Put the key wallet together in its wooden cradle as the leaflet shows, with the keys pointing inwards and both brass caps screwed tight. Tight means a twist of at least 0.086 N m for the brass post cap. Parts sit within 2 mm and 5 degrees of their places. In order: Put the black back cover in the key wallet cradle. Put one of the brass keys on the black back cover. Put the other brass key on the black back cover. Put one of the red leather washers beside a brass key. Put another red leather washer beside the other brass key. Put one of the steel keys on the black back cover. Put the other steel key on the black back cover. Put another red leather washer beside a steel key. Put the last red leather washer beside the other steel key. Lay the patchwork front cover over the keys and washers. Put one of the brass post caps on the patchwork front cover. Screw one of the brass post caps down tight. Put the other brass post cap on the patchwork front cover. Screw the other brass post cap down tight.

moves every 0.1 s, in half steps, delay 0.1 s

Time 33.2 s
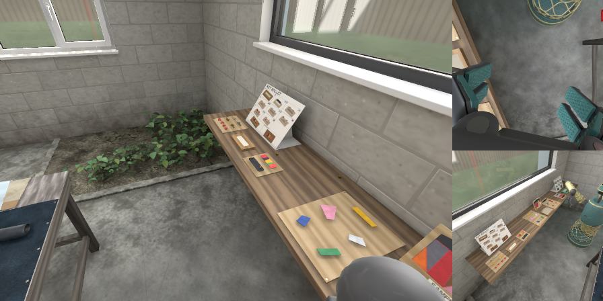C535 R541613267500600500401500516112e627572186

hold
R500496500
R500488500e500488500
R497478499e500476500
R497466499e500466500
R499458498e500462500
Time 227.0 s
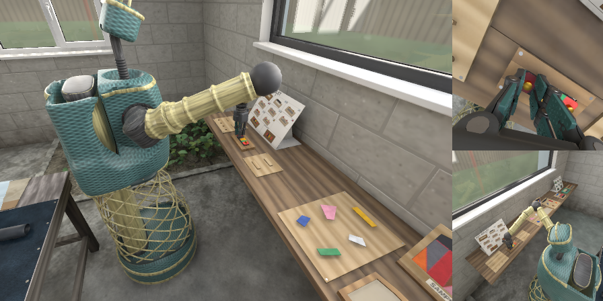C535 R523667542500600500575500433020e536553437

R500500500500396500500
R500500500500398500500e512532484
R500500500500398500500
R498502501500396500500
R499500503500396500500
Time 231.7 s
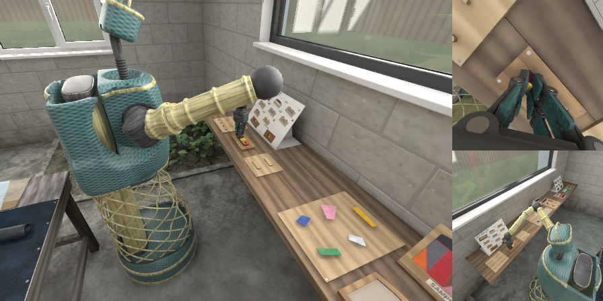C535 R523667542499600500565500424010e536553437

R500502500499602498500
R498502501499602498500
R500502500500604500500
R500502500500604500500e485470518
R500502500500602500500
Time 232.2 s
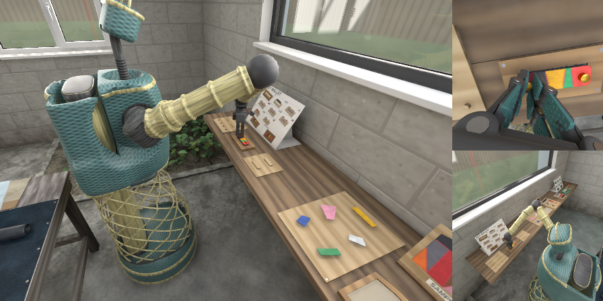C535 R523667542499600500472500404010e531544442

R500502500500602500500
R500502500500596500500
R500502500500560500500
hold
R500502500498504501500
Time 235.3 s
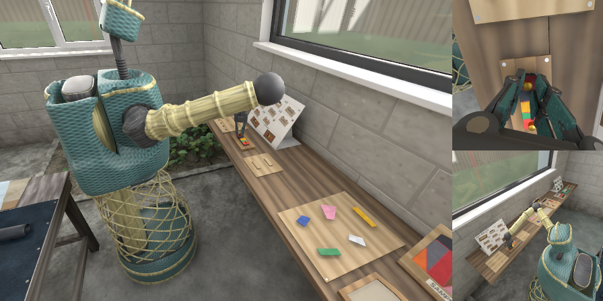C535 R523667542499600500599501517020e539562433

R500500500500396500500
R498498501500396500500
R498500501500398500500
R500502500500398500500
R500500500500396500500e507524492
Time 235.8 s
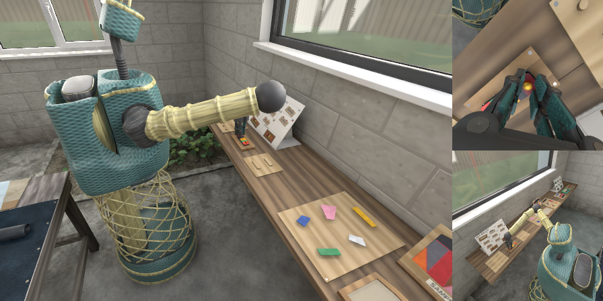C535 R523667542499600500541500591020e541567431

R500500500500396500500
R500500500500398500500
R500500500500398500500
R498500501500396500500
R499500503500396500500
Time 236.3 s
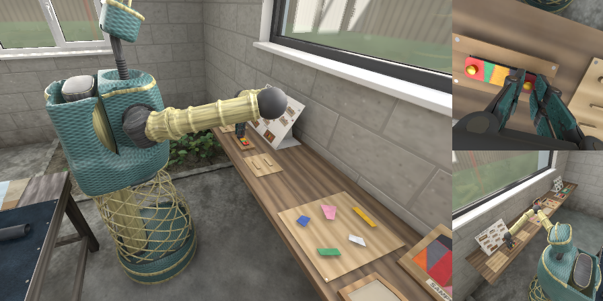C535 R523667542499600500447500585020e542572430

R498500501500398500500e504518495
R500500500500404500500
R500500500502440499500
R498500501502480499500
hold
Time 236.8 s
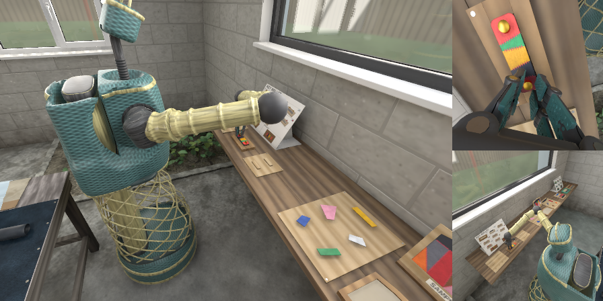C535 R523667542499600500403499525020e543575429

R500498500499500498480
hold
hold
hold
hold
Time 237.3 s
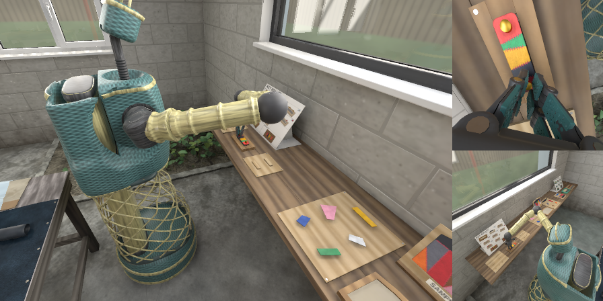C535 R523667542500600500403500525010e542575429

hold
R498502501501544502500
R498502501501588502500
R500504500500602500500e498492505
R500504500498602501500
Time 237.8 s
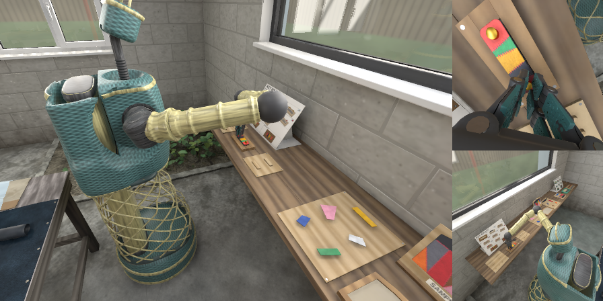C535 R523667542500600500422500562010e542573429

R500504500500602500500
R500504500500602500500
R500504500500604500500
R500504500501604502500e497490504
R500504500501602502500
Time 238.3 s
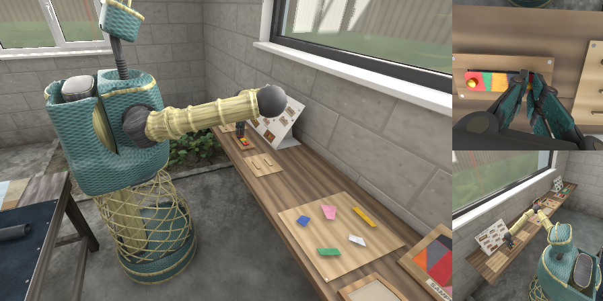C535 R523667542500600500508500600010e541569431

R500504500500602500500
R500504500500604500500
R500504500500604500500
R500504500500602500500e495486507
R500504500500602500500
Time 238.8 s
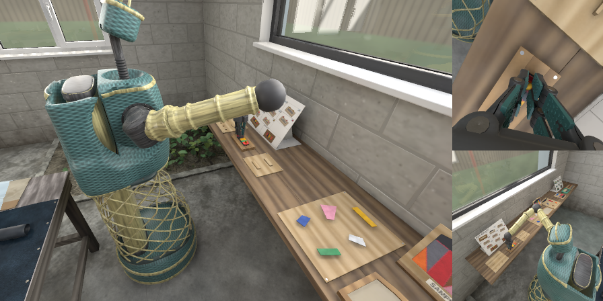C535 R523667542500600500582500557010e540564432

R500504500500604500500
R500504500500604500500
R500504500500604500500
R500504500500602500500
R500504500500602500500e492480511
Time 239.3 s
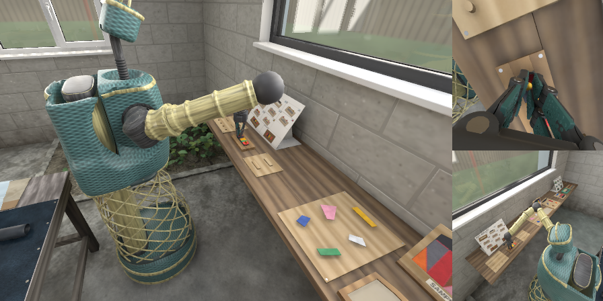C535 R523667542500600500589500455010e537557435

R500504500500604500500
R500504500500604500500
R500504500500604500500
R500502500500604500500
R500502500500604500500
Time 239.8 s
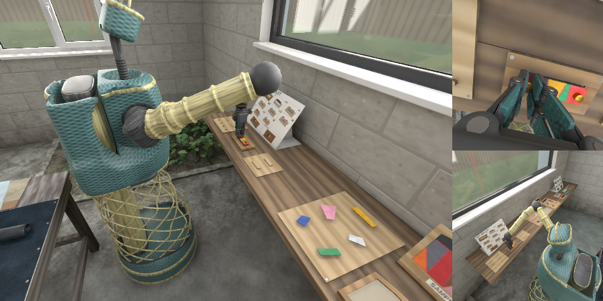C535 R523667542500600500513500401010e534549439

R500502500500604500500
R500502500500606500500e484468520
R500502500500606500500
R500502500498598501500
R500500500498560501500
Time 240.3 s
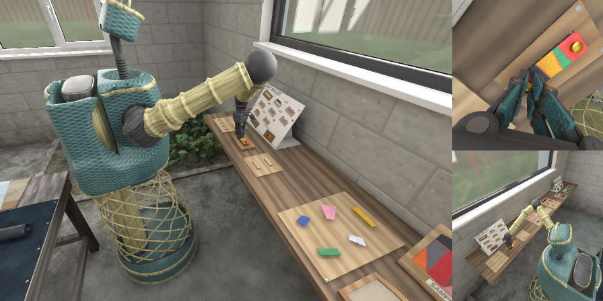C535 R523667542499600501425500434010e529540445

R500500500499522498500
hold
hold
hold
R500498500500500500512
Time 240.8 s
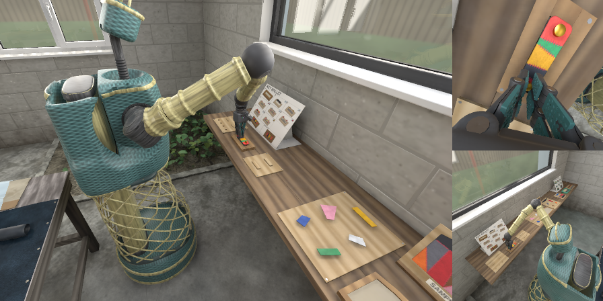C535 R523667542500600500415500448009e528539446

hold
hold
hold
R499498503
R498488501
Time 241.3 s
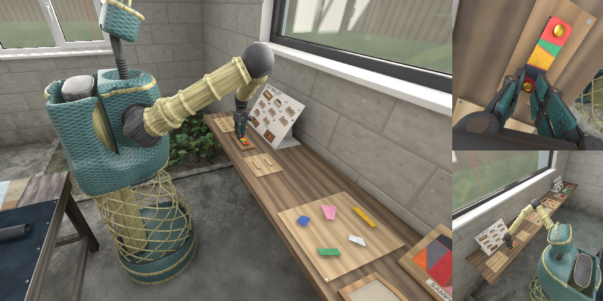C535 R523667542500600500415500448022e528539446

R498478501
R498464501
R497452499500500500538
R488442495
R477436492
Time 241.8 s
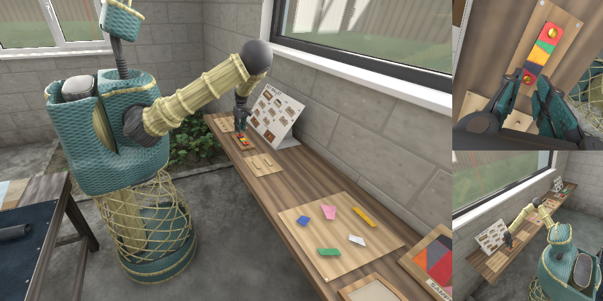C535 R522656542500600500415500448047e525533441

R468434488e477470467
R464438485e475470468
R468448488e479474475
R474460490e485480481
R483476494e489488488
